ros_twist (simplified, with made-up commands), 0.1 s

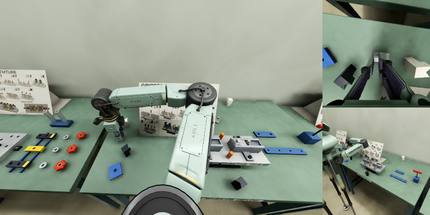R 572 234 41, 0 0 -100, 99 12 0, 11. Base. Head 1 41. Camera 241 2 538, 76 2 -65, 2 -100 0

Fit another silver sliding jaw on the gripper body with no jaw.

twist: {linear: {x: 0.000, y: -0.001, z: 0.051}, angular: {x: 0.00, y: 0.00, z: 0.00}}
gripper: {position: 0.000}
cmd_vel: {linear: {x: 0.000, y: 0.000}, angular: {z: 0.00}}
head: {pan: 0.00, tilt: 0.00}
